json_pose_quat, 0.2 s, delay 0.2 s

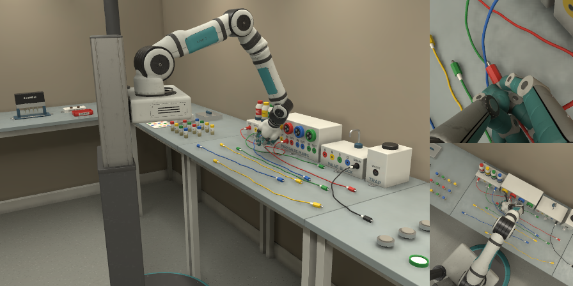R 568 268 42, -12 63 -77, 14 -76 -64, 20, tips 0 31 92, 9 -2 147, -4 -9 128, 7 -12 111, -9 -2 147. Base. Camera -125 -1477 578, 25 93 -27, 96 -27 -3
{"arm": {"position": [0.568, 0.268, 0.042], "rotation": [0.339, -0.937, -0.084, 0.033], "gripper": 0.020, "thumb": [0.000, 0.031, 0.092], "index": [0.009, -0.002, 0.147], "middle": [-0.004, -0.009, 0.128], "ring": [0.007, -0.012, 0.111], "little": [-0.009, -0.002, 0.147]}, "base": [0.000, 0.000, 0.000]}

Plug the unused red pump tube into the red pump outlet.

{"arm": {"position": [0.567, 0.268, 0.049], "rotation": [0.346, -0.936, -0.062, 0.031], "gripper": 0.024, "thumb": [0.000, 0.028, 0.100], "index": [0.002, -0.002, 0.144], "middle": [-0.009, -0.012, 0.121], "ring": [0.010, -0.014, 0.103], "little": [-0.002, -0.002, 0.144]}}
